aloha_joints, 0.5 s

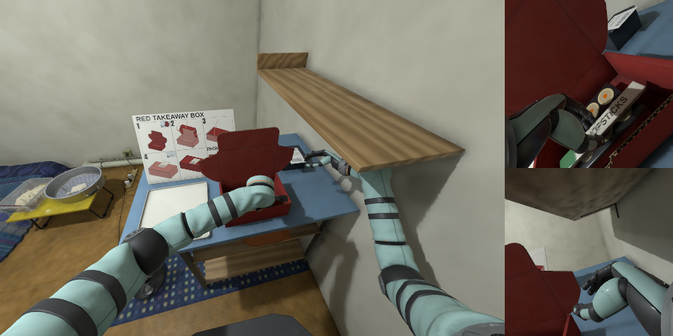R joints 24 30 20 95 90 -74 54, 570 -317 984, 28 86 -42, 95 -31 0, 26, tips 13 20 105, 18 58 106, 4 58 105. L joints 66 2 -59 72 49 -105 109, 516 -106 856, 0 1 -100, -100 -6 0, 19, tips 13 -21 105, 18 -53 106, 3 -53 105. Torso joints 254. Base. Head -11 36. Camera 139 -18 1387, 72 -15 -68, -19 -98 2
[1.151, 0.036, -1.033, 1.264, 0.863, -1.839, 1.897, 0.24, 0.013, -0.021, 0.105, 0.018, -0.053, 0.106, 0.003, -0.053, 0.105, 0.410, 0.518, 0.343, 1.652, 1.574, -1.299, 0.948, 0.32, 0.013, 0.020, 0.105, 0.018, 0.058, 0.106, 0.004, 0.058, 0.105, 0.254, 0.000, 0.000, 0.000, -0.188, 0.630]

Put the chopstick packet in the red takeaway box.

[1.144, 0.036, -1.051, 1.249, 0.846, -1.804, 1.891, 0.05, 0.014, -0.034, 0.102, 0.018, -0.045, 0.104, 0.003, -0.048, 0.104, 0.410, 0.518, 0.343, 1.650, 1.575, -1.298, 0.945, 0.31, 0.013, 0.020, 0.105, 0.018, 0.058, 0.106, 0.003, 0.058, 0.105, 0.255, 0.000, 0.000, 0.000, -0.187, 0.630]
